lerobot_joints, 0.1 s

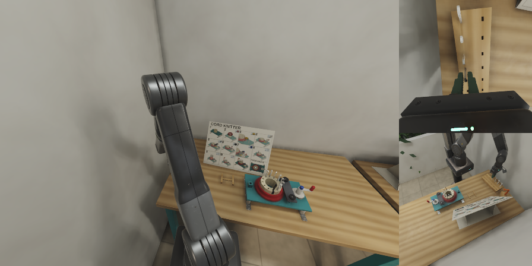R joints -34 41 102 0 37 31, 449 183 901, 0 0 -100, 5 -100 0, 10. Torso joints 502. Base. Camera -81 10 1562, 82 8 -57, 10 -100 0
{"j1.pos": -33.9, "j2.pos": 40.8, "j3.pos": 101.6, "j4.pos": -0.1, "j5.pos": 37.4, "j6.pos": 31.1, "grip.pos": 9, "t1.pos": 502.5, "forward.pos": 0.0, "left.pos": 0.0, "turn_left.pos": 0.0}

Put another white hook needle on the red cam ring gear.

{"j1.pos": -33.9, "j2.pos": 40.9, "j3.pos": 101.6, "j4.pos": -0.1, "j5.pos": 37.5, "j6.pos": 31.1, "grip.pos": 0, "t1.pos": 502.5, "forward.pos": 0.0, "left.pos": 0.1, "turn_left.pos": 0.0}
